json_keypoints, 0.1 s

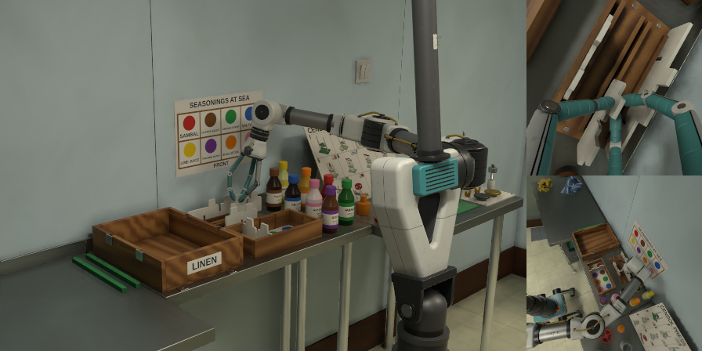R 773 -41 898, 13 26 -96, 99 5 15, 11, tips 0 -5 199, 11 10 200, -12 9 200. Base. Camera -880 1228 1555, 74 -61 -27, -64 -77 1
{"arm": {"points": [757.2, -72.7, 1013.0, 758.1, -41.9, 896.0, 788.4, -40.3, 900.7], "thumb": [0.0, -5.2, 199.0], "index": [11.5, 9.7, 200.1], "middle": [-11.9, 9.1, 199.6]}, "base": [0.0, 0.0, 0.000]}

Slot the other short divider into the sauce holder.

{"arm": {"points": [753.7, -72.4, 1047.6, 760.5, -41.4, 931.4, 780.3, -40.9, 934.5], "thumb": [0.0, 6.8, 194.0], "index": [9.5, -1.3, 199.1], "middle": [-10.9, 0.1, 198.6]}, "base": [0.1, 0.0, 0.000]}
